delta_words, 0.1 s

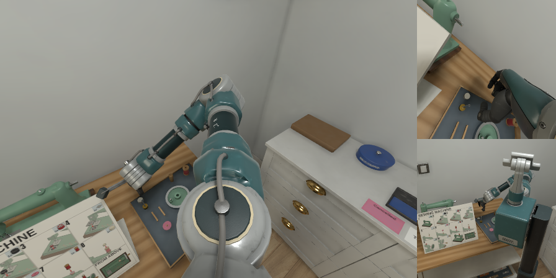R -283 611 380, 0 100 2, -63 -2 77, 22, tips 17 21 106, 17 72 108, 7 43 74, -10 40 66, -22 39 60. Base. Head -80 43. Camera 752, 0 68 73, 100 0 0

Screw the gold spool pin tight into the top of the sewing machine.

R right 3 down 7 near 5 ccw 9 open 1t499500500i500500500m500500500r500500500l500500500 B500500500
